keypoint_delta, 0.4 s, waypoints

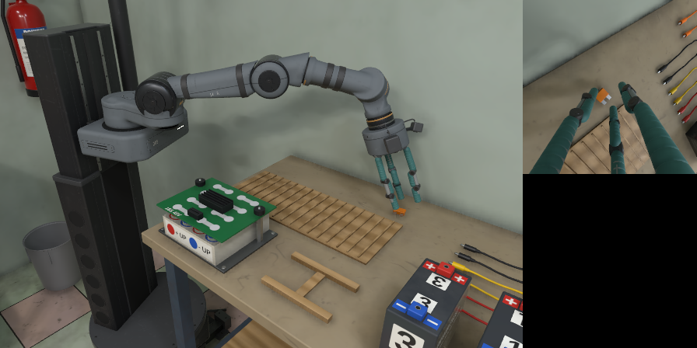R 360 521 861, 35 91 -21, 79 -41 -46, 49. Base. Camera 563, 0 46 89, 100 0 0

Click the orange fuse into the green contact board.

R502522498 B500500500
